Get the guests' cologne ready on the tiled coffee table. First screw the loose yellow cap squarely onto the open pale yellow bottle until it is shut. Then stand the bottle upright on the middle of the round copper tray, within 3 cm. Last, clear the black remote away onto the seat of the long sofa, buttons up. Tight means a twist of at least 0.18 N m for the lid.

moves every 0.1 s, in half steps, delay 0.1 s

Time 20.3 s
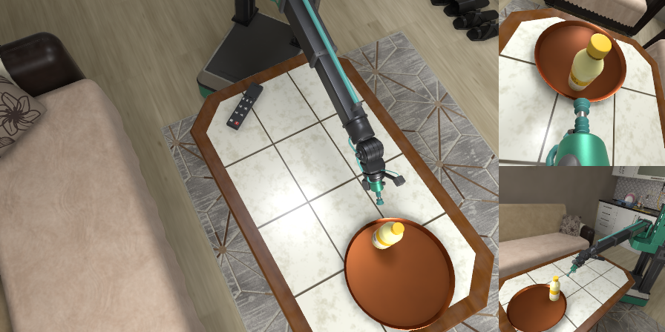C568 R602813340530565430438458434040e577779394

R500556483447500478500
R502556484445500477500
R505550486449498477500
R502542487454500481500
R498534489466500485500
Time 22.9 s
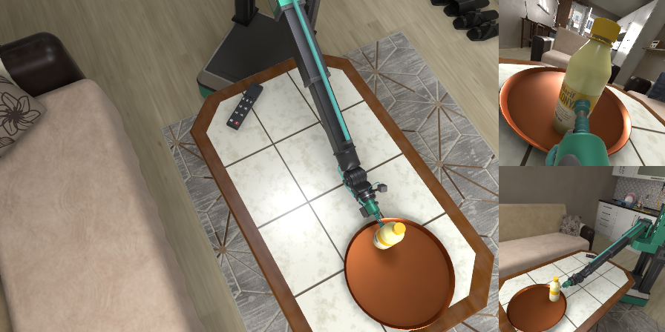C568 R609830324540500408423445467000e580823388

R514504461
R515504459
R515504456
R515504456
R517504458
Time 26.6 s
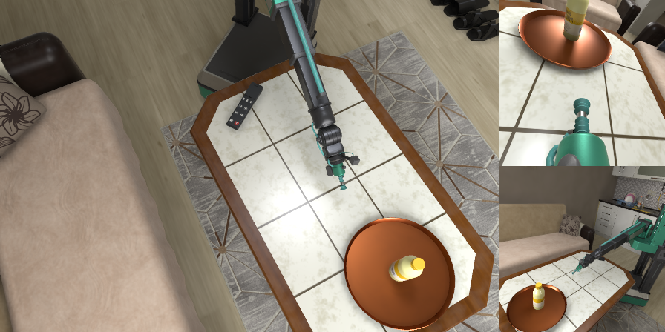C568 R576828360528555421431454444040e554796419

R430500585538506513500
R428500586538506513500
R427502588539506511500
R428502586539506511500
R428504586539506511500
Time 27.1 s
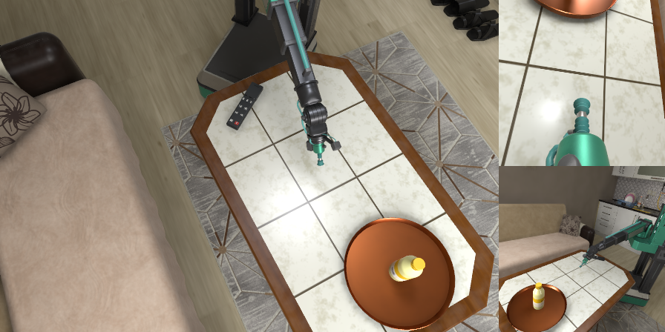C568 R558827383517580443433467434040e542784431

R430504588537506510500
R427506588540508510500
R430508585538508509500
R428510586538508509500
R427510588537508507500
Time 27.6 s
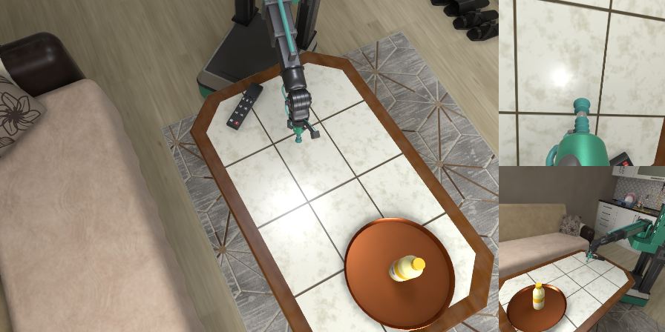C568 R539827406507596473430485430040e530777440

R427510588532510507500
R428512586525510506500
R430514588519510504500
R431514586513510502500
R430516585507512500500
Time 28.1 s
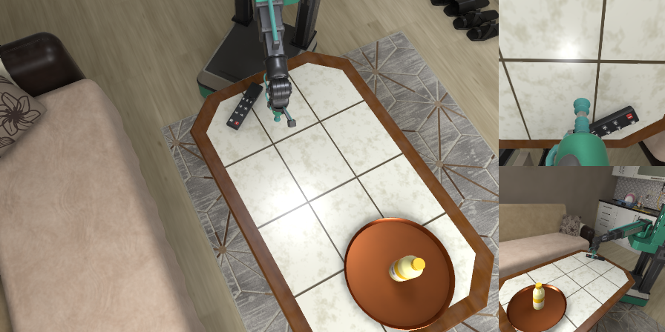C568 R521829429501600497425499434040e516777452

R430518585502514501500
R432518582500514500500
R441516573500512500500
R453516557500510500500
R467512541502508501500
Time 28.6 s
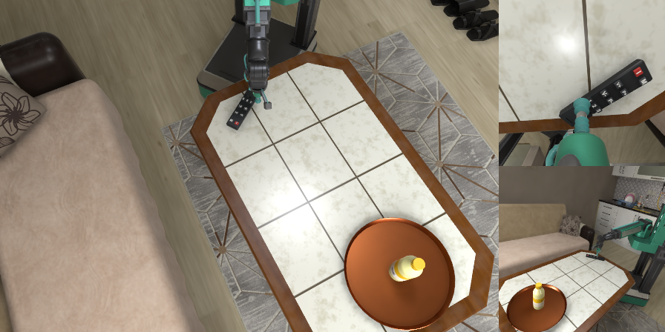C568 R503833451501600500418501443040e501778472

R483508520
hold
hold
hold
hold
R498504499e507488518
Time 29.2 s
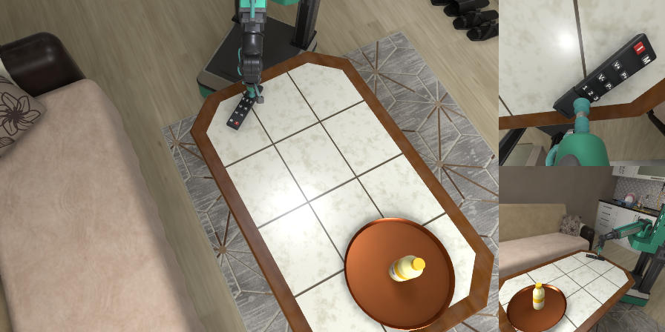C568 R499834457500600501416501446040e498779477

Re507486518
Re508484516
R501506498e508484513
Re508484516
Re509482514
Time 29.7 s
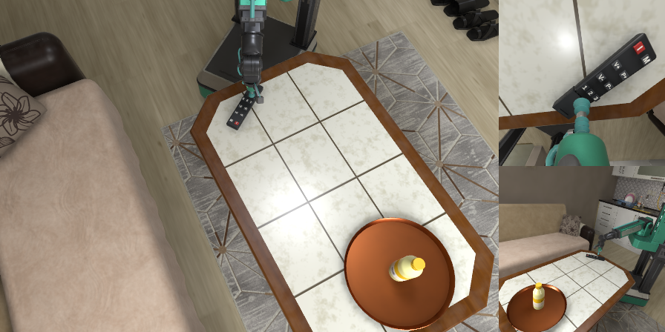C568 R499834457500600501416501446040e498778477

Re506482515
R498502499
Re507484518
hold
hold
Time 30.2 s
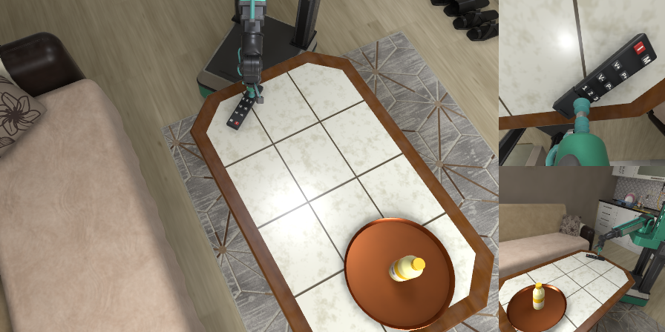C568 R499834457500600501416501446040e498777476

hold
hold
R502504501
R500510513
R499520524
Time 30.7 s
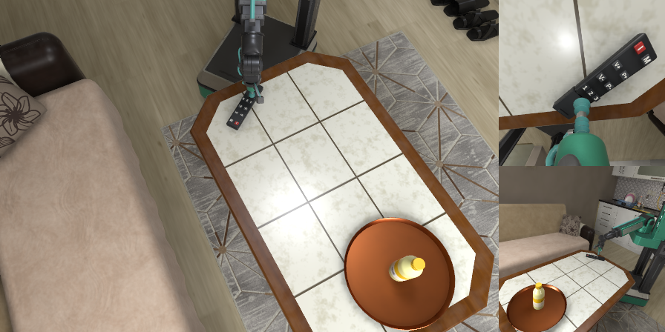C568 R499834457500600501416501446040e498777476

R498536536
R499546539500500500460
R498546526
R499540512
R499532502
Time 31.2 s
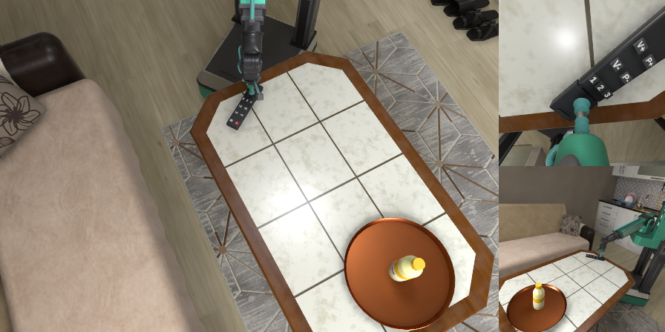C568 R499843465500600500416500446040e498783484

R500522500
hold
hold
R501500498
R501492498
R500480497
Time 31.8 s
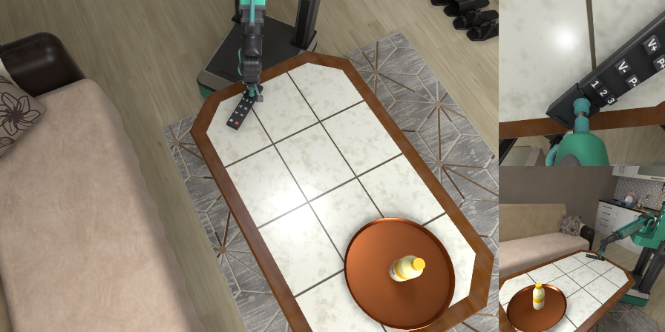C568 R499846465500600500416500446000e498786484

R497468498
R492458497
R488452496
R485458496
R485470496
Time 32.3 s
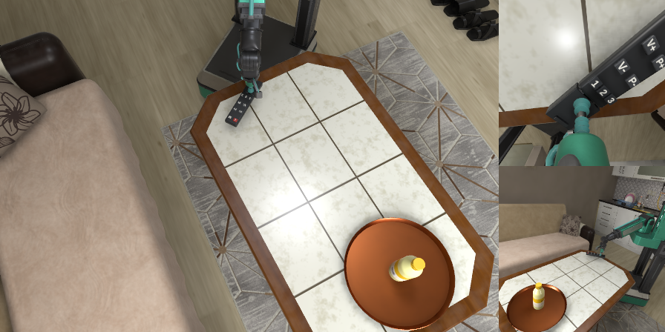C568 R497837465500600501416501446000e497779484

R490486497
hold
hold
R500502497
R497502498
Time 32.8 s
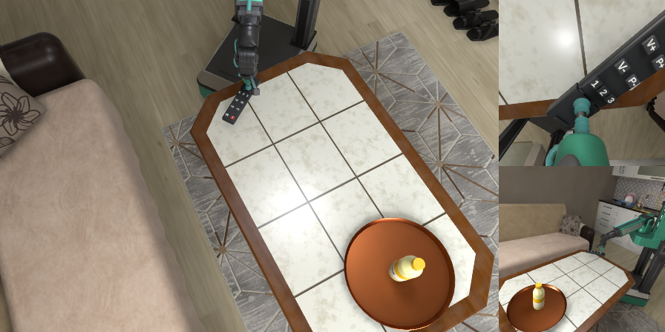C568 R495833464500600501416501446000e495775484

R482502494
R461502489
R432502482
R412504477
R397504474
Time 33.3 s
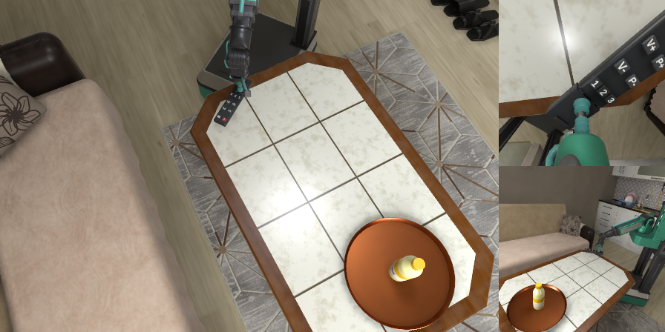C568 R487833462501600501416501446000e489775482

R389504472499500502500
R385504470
R387504471
R387506471
R387508471
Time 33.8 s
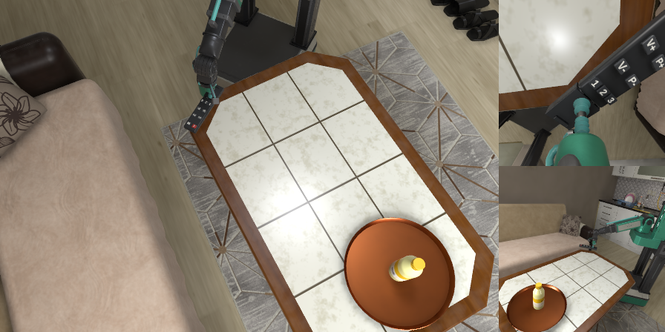C568 R456833455501600500416501446000e466777475

R388508469
R387508471
R385510470
R387512471
R388514469
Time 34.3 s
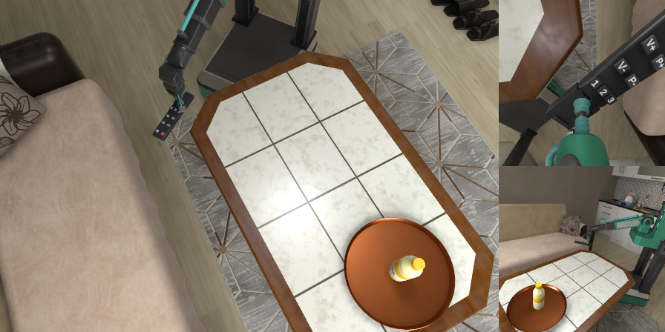C568 R430835448501600500416501446000e440780466

R390514471
R389516472
R386516473
R389518472
R388520469
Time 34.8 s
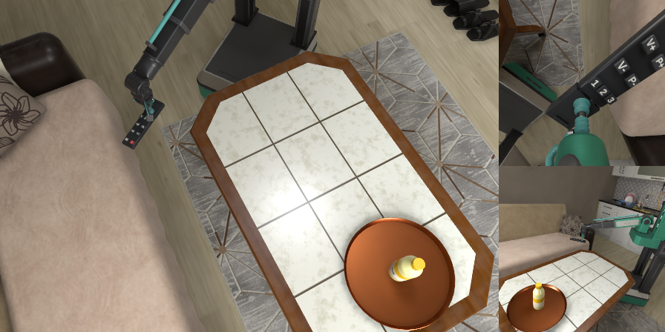C568 R397838441500600500416500446000e413784458

R391522472
R391524472
R389526472
R391530472
R391530472
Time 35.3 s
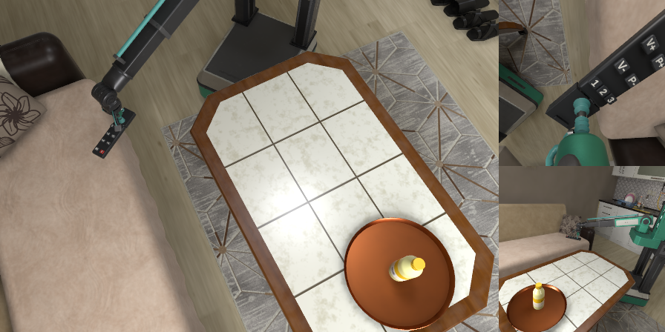C568 R369844434500600500416500446000e386790449

R390532471
R391532472
R393532473
R393532473
R390534473
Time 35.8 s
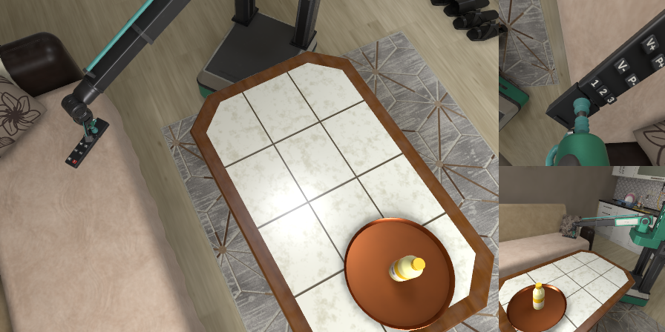C568 R340852427500600500416500446000e359798441

R391536472
R393538473
R400540473
R409540478
R429534482
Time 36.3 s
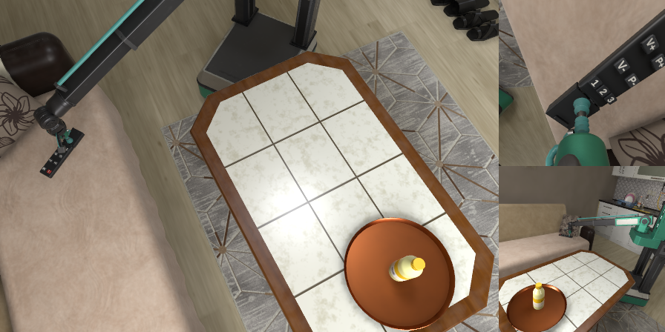C568 R313861420500600500416500446000e332807434

R451526486
R476514492
hold
R500502500
hold
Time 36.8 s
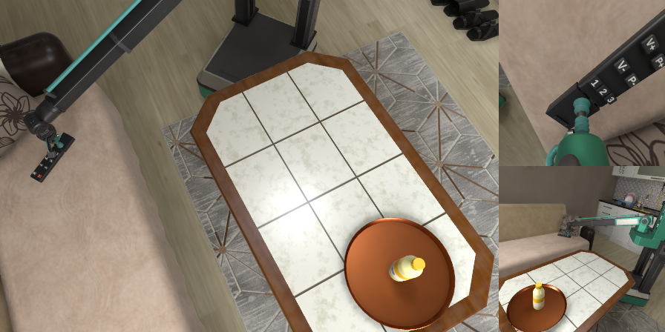C568 R304865418500600500416500446000e321812431

R498506499
R500520500
R501536498
R501552498
R498560499
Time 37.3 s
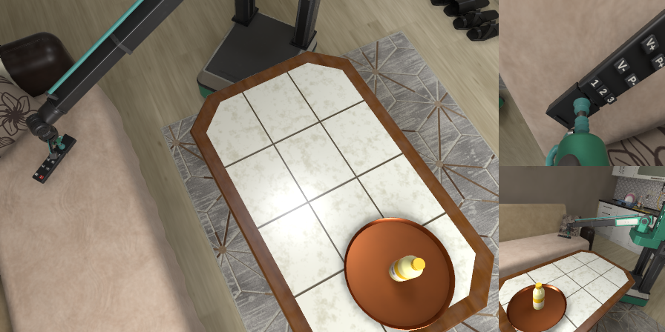C568 R304870418500600500416500446000e321815431

R500552500
R500540500
R501526498
R498522499500500500530
R498514499
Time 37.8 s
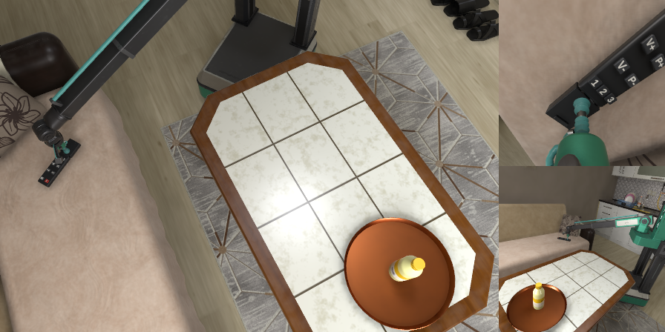C568 R304880418500600500416500446000e321825431

hold
hold
hold
hold
R503502500
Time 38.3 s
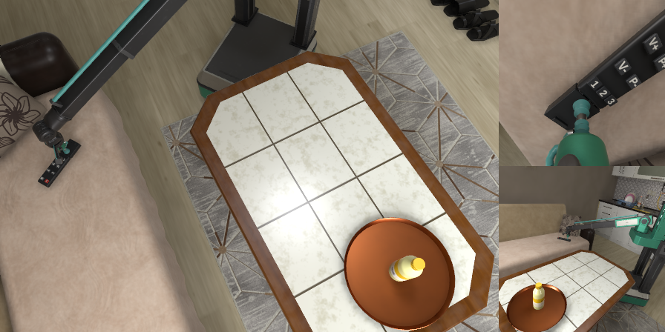C568 R304881418500600500416500446040e321826431

hold
hold
hold
R503490500
R503480500
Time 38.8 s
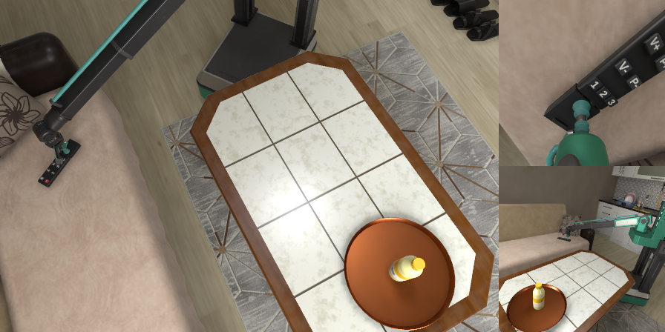C568 R304882418501600500416500446040e323824431

R506464499
R509450502
R514432505
R515424506
R514424508
